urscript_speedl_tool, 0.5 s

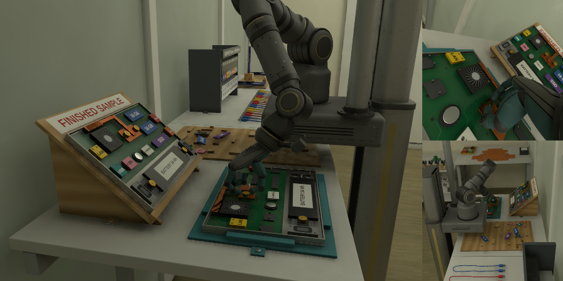R 71 339 692, 3 100 -3, -100 3 -2, 9, tips 16 24 91, 15 53 92, 6 38 58. Base. Camera 1124, 0 30 95, 100 1 0

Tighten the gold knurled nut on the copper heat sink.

speedl(in_tool([0.000, 0.000, 0.000, 0.00, 0.00, 0.00]), a=5)
rq_move(249)
set_thumb([-0.019, 0.011, -0.001])
set_index([0.014, -0.015, -0.003])
set_middle([0.000, 0.000, 0.000])
set_base([0.000, 0.000, 0.000])
